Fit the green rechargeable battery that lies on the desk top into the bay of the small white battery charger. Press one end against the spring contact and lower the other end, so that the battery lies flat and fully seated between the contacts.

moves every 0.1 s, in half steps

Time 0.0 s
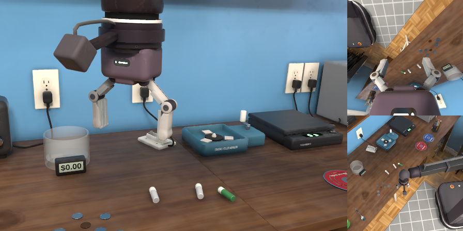C516 R486533349500600500408500540070e510486341

R498512499
R501512504503498503500
R507512511507496511500
R513510521511492518500
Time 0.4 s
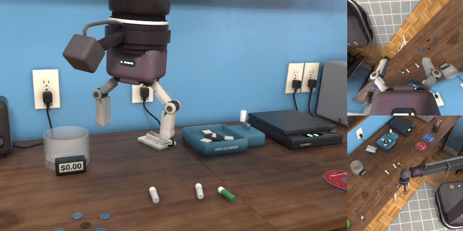C516 R487533350495600503408494538070e512486341

R518506533514488525496
R525504541517486527500
R528500547519484526493
R531498552520480524500
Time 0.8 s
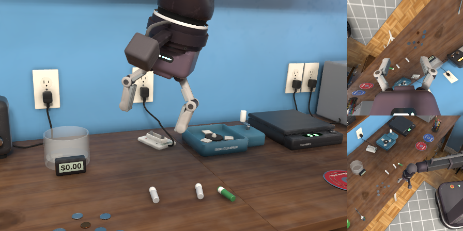C516 R493531360474596514407472525060e527486344

R537496559522480521489
R541496566525478517500
R547496573525476510487
R550498578526476504500
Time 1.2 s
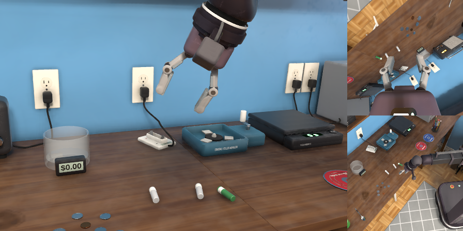C516 R503528375461589524409459502044e542486352

R552500580527476500491
R553502582527476493500
R553504582529476491497
R553504582528478487500
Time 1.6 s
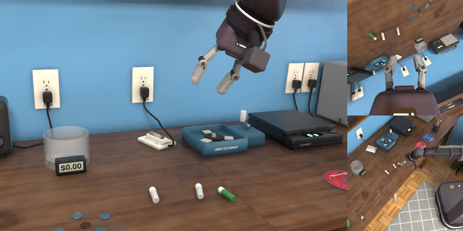C516 R515526393460585534409466478036e554486362

R552506580527480485500
R550504576527480483500
R549504573527482483500
R546502569527484483500
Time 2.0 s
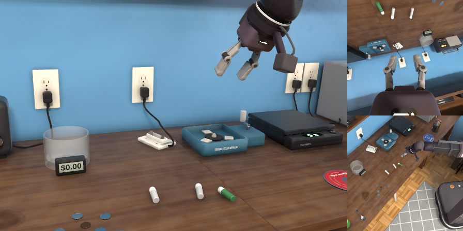C516 R526524410464582545410483459036e563486372

R543498566529486483500
R533498552527490485500
R523498536520494489500
R513502521513498495500
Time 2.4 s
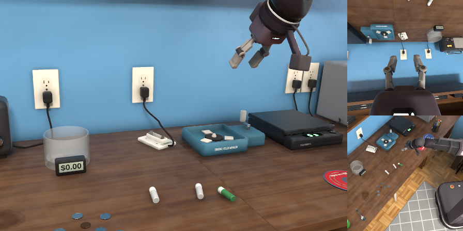C516 R533521420468576556413499451036e568486377

hold
R498512500502500500500
hold
hold
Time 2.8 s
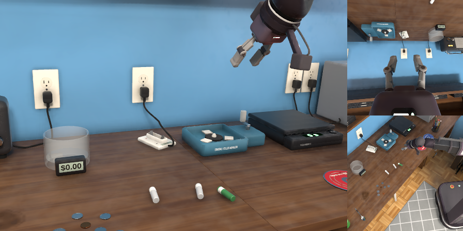C516 R533521421468576557413500451036e568486378

R498516499
R498522499e500512498
R498532499e500522498
R500542498e500532498
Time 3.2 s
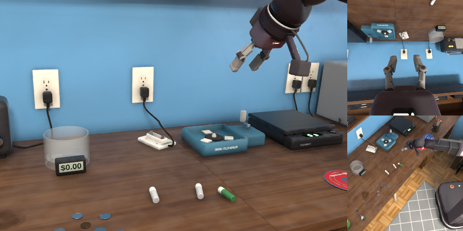C516 R533524421468576557413500451036e568488378

R500552498e500538500
R498562499e499544502
R498568499e495544505
R498568499e497544505
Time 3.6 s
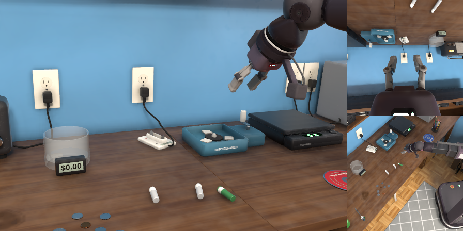C516 R533534421468577556413500451036e568497378

R500566498e499544502
R500564498e500544500
R498566500e499544502
R498564500e499544502
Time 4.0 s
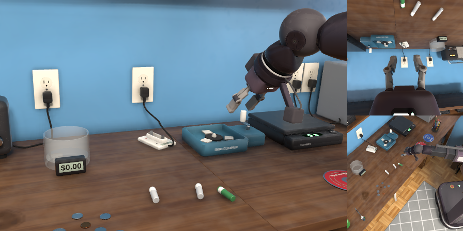C516 R533545421469577556413500451036e568507378

R498564499e500544500
R500564498e500544500
R500562498e500544500
R498564499e500544500
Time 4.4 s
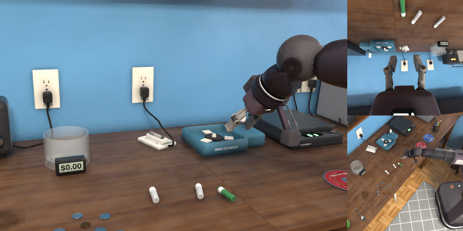C516 R533554421468577556413500451036e568517378

R498564499e498544500
R498564500e498544500
R500564500e500544500
R500566498e500544500
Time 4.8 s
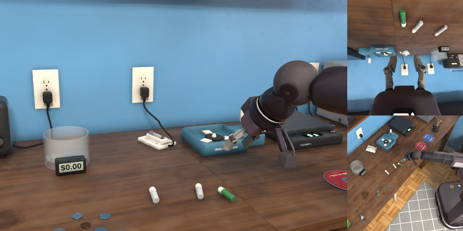C516 R533564421468577556413500451036e568527378

R498564499e500544500
R498562499e500544500
R500560498e500544498
R500554498e503544497
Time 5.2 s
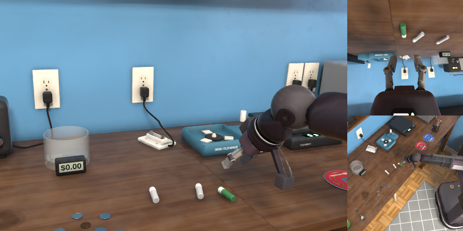C516 R533574421468576556413500451036e568537378

R498544500e501536498
R498530500e500520500
hold
hold
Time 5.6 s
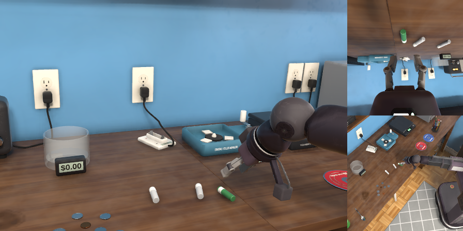C516 R533578421468576557413500451036e568542377

R498512500500500498497
R490524517490500494500
R481534533481500490500
R479536540479500489500
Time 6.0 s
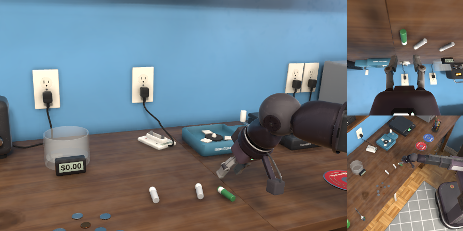C516 R531581426472582550413500451033e564542383

R483532533483500490500
R490524519488500493500
R494516508
R499512502
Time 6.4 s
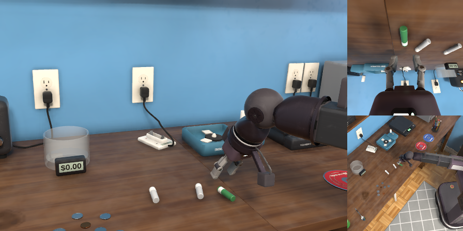C516 R529583430475586544413500451033e559542392

hold
hold
hold
hold
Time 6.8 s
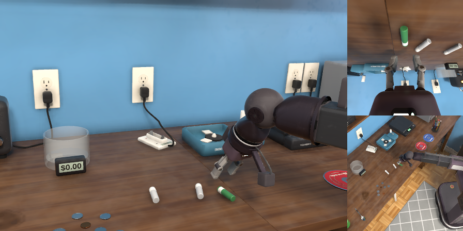C516 R529583430475587544413500451033e560542392

hold
R498522499e498510500
R498538499e498526500
R498552500e498538500
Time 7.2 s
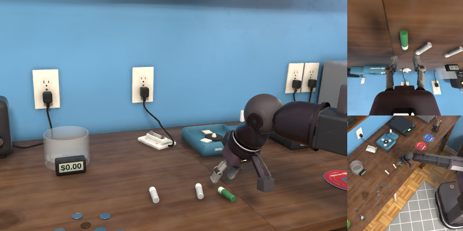C516 R529587430475586544413500451033e559545392

R498554500e498542500
R500544500e498532500
R500526498
hold
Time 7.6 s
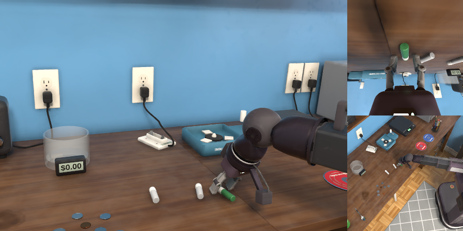C516 R529592430475586544413500451033e560551392

hold
hold
hold
R498512500500500500467
hold
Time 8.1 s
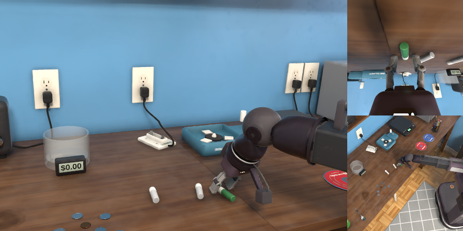C516 R529592430475587544413500451030e559551392

hold
R500512498
hold
hold
hold
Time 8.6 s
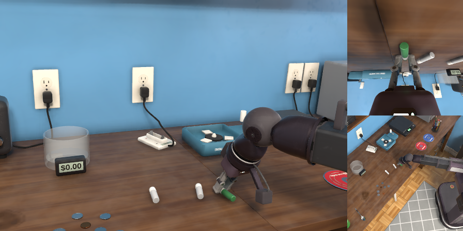C516 R529592430475587543413500451013e560551392

hold
hold
hold
R498502500e498490500
R498486500e498474500
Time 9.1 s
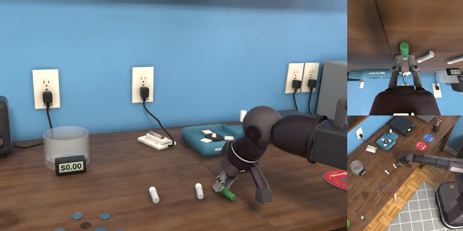C516 R529591430475587544413500451013e559551392

R500472498e500462498
R500468498e500456498
R500476498e498464500
R498492500e498480500
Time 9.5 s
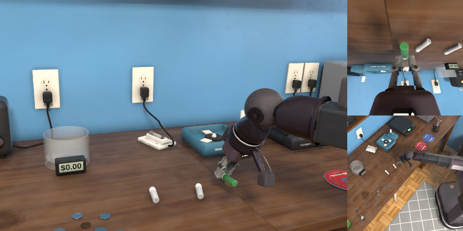C516 R529582430475587544413500451013e560542392

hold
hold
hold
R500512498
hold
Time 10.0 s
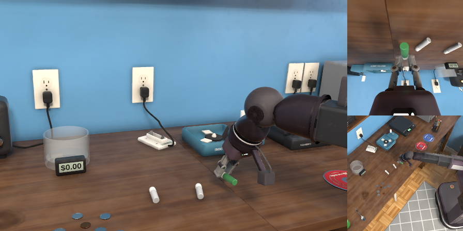C516 R529582430475587544413500451013e559542392

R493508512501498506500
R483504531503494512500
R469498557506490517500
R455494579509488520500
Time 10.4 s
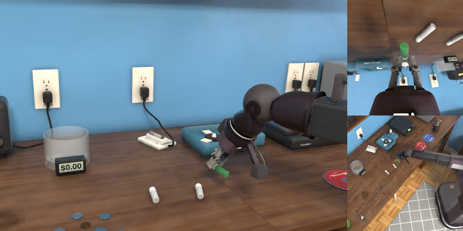C516 R524580439465582544416493446013e560542398

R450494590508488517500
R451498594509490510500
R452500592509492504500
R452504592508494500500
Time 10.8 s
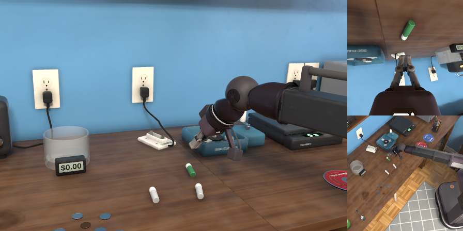C516 R514578459456577546420491440000e553542416

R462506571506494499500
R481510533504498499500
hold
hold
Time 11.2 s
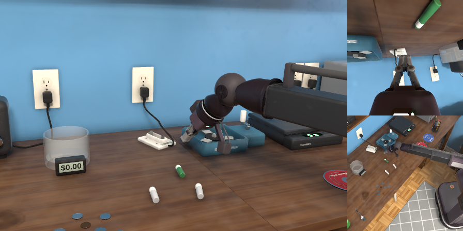C516 R510577466456576547421493439000e548542425

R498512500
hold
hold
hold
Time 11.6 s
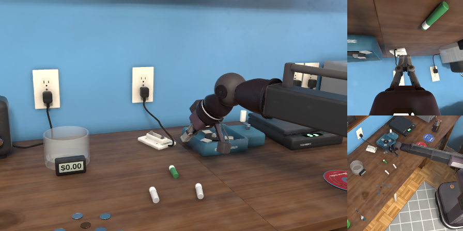C516 R510577467456576547421493439000e548542425

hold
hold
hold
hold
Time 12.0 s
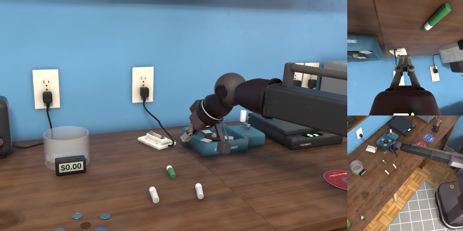C516 R510577467456576547421493439000e548542425

hold
hold
R492514494498506499510
R487520489495514495519
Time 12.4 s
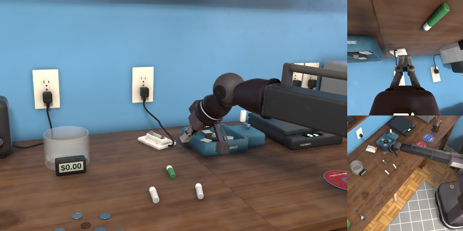C516 R509578466458577548419493441001e547542425

R481524482492522492500
R478526477489526490528
R475524475489530490500
R475522473492530492506
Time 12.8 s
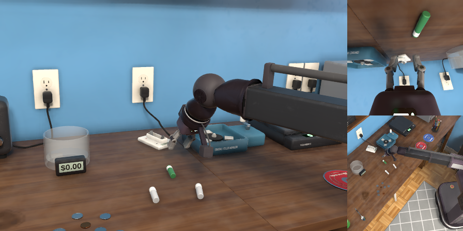C516 R505581461474583549409495459033e537542421

R475522473494530491500
R478522477494530491500
R481518482496524493500
R486514487497516495500
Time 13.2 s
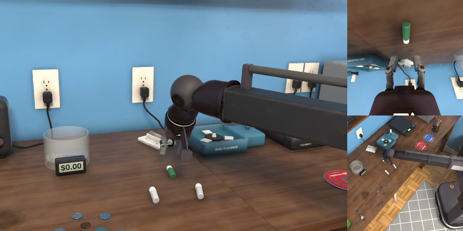C516 R500582457488586550402499478033e526542417

R494512491497508497500
R497512497500504498500
hold
hold
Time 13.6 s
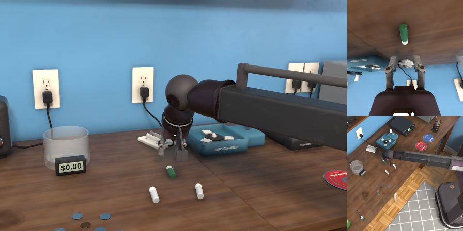C516 R500582456490586549402500481033e524542416

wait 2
R498514500
R498522500e500510502
R500538498e500526500
R500552498e500538500
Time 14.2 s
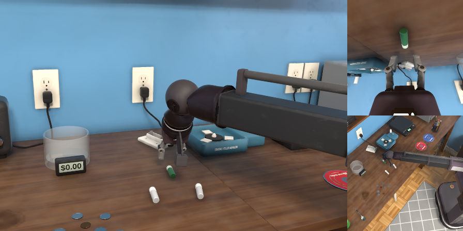C516 R500586456490586549402500481033e524544416

R498556499e500544500
R498546500e500534500
R500530500e500518500
hold
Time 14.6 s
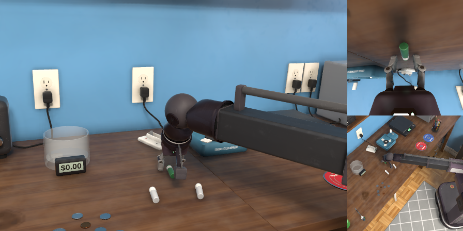C516 R500592456490586549402500481033e524552416

R498510499
R498510499
hold
R500512500500500500467
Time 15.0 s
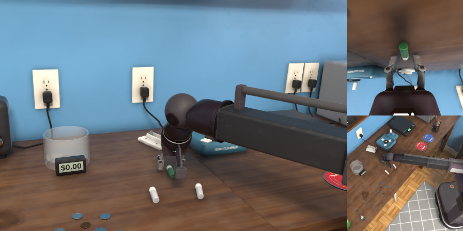C516 R500592456490586549402500481033e524551416

hold
hold
hold
hold
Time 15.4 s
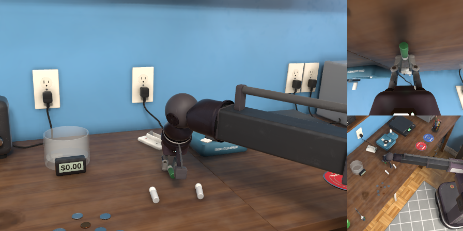C516 R500592456490586549402500481013e524551416

hold
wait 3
R498510499
R498504499e500490500
R500488498e500476500
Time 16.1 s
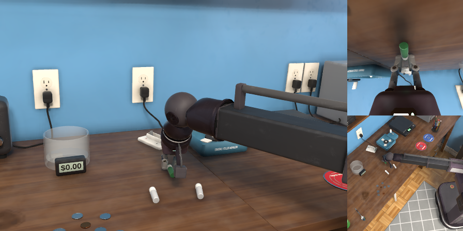C516 R500591456490586549402500481013e524551416

R500474498e500462500
R500468498e500456500
R498474500e500462502
R498488500e500476502
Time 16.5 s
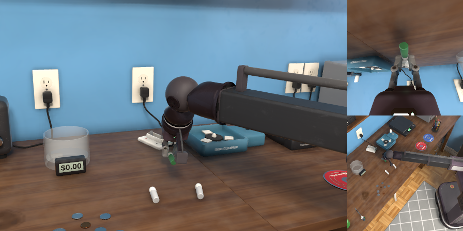C516 R500583456490586549402500481013e524543416

hold
hold
hold
hold
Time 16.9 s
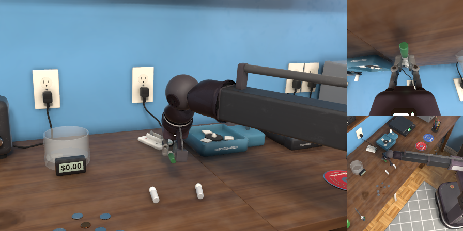C516 R500582456490586549402500481013e524542416

R497510505499496506500
R497508511501492514500
R495504520501486520500
R492500527502482526500
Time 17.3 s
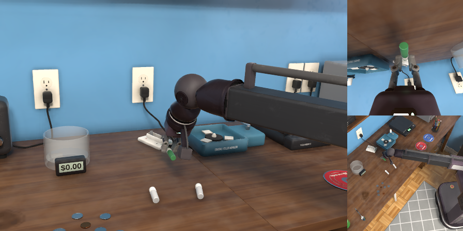C516 R499581460477584548404489473013e528542418

R491496537504480526500
R490492550508478523500
R488492567512474514500
R487496581517472502500
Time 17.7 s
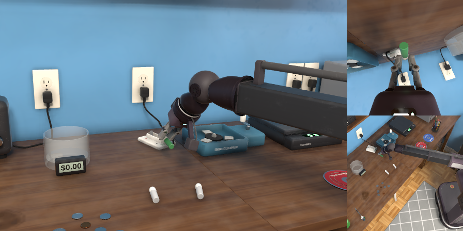C516 R497578472457577548413479456013e535542429

R484502588518474491500
R485506590517476486500
R484508588517478484500
R487508583517478486500
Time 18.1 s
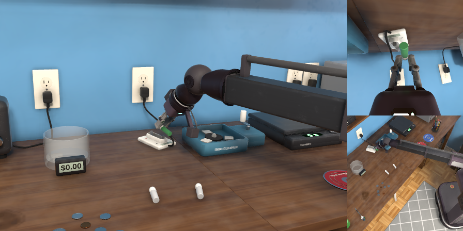C516 R494577492456575549421494439013e532541447

R489508564515482492500
R492506545512486497500
R496506524
R498508509502498500500
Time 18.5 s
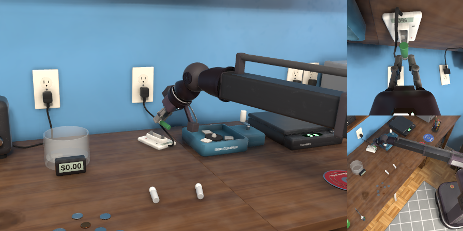C516 R493576500454573550427500432013e531542456

R498510500
hold
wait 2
R490506509503500503500
R480502519506500507500
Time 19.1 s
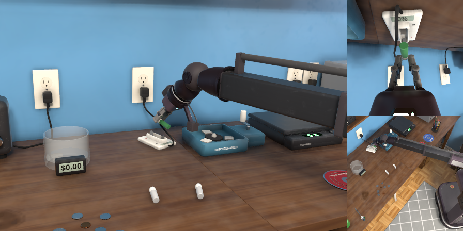C516 R492575501453572551427500432013e531541457

R477500524508500506500
R480500521508500506500
R488504511
R493508504
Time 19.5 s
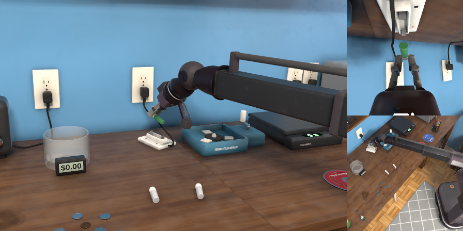C516 R488573506450568554427500432013e528541460

hold
hold
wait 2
R500512500
R500522500e502512500
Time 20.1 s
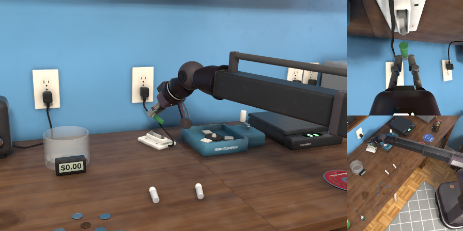C516 R488573506450568554427500432013e528541460

R500538498e502528500
R498552499e500538500
R498558499e500544500
R498552499e500542500
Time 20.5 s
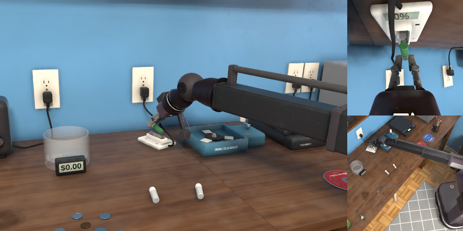C516 R488582506450568554427500432013e528549460

R498536499e502528500
Re502510500
hold
hold
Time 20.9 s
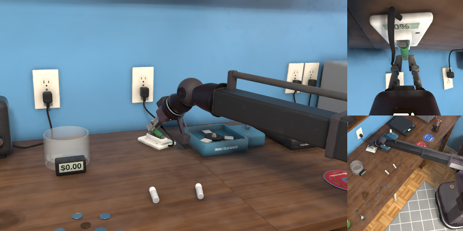C516 R488584506450568554427500432013e528552460

hold
R502512500
R504512499
R503512497
R501514496
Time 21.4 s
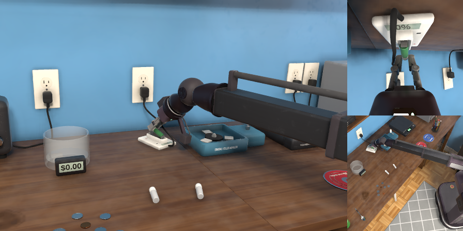C516 R489584506450568554427500432013e529552460

R500516498498500499500
R498520499495500495500
R498522500492500494500
R498522500492500494500
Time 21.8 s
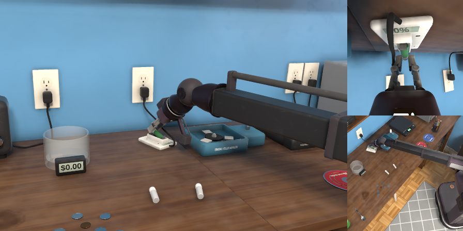C516 R488586506452571552427500432013e528552461

R498520500494502493500
R498518500
R496516499498500499500
hold
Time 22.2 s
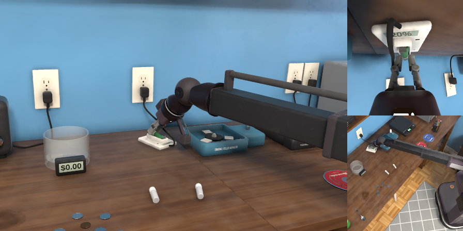C516 R488587506454574550426500432013e527553462

R498512500
R498512500500500498510
R498512500500500498509
hold
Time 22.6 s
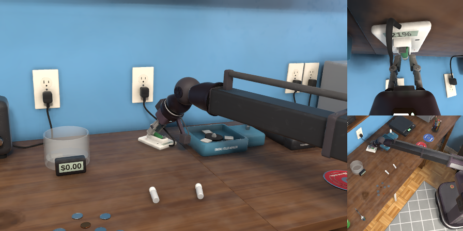C516 R488587506455574549426500432022e526552463

hold
R500510498500500502500
R503502495506500507500
R508494490511500510500
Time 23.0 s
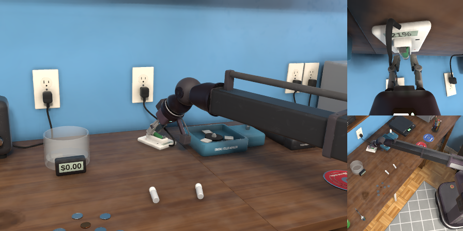C516 R489586506453573550426500432022e527552462

R509492487513502511500
R508494490513502509500
R503500495
R500504498502500501500
